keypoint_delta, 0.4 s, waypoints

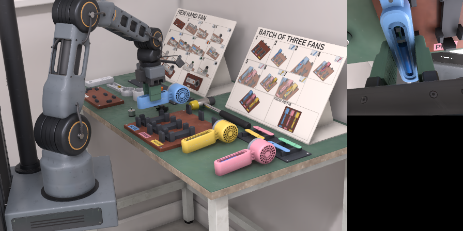R -101 582 1774, 1 100 0, 51 0 -86, 26. Base. Camera 688, -2 35 94, 100 6 0

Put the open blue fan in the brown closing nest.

R501537500512499479486500524 B500500500
